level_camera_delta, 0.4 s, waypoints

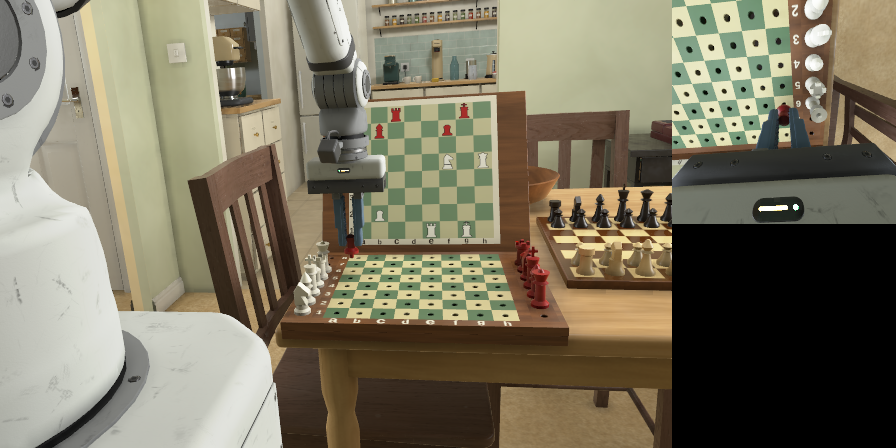R 6 245 790, 0 100 -1, -99 0 17, 13. Base. Camera 1075, -2 27 96, 100 7 0

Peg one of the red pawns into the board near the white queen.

R500516500501500500487 B500500500
